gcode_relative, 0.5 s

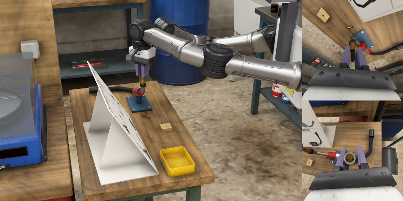R 665 -253 201, 76 31 -56, 38 -93 0, 24. L 645 -55 194, 0 0 -100, 75 -66 0, 16. Base. Camera 729 1470 829, -7 -89 -45, -100 8 -1

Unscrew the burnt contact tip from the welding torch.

T1 G91 G1 X0.0 Y0.0 Z0.0 A0.0 B0.0 C0.0 S0.0
T2 G91 G1 X0.0 Y0.0 Z0.0 A0.0 B-0.1 C-53.0 S16.5
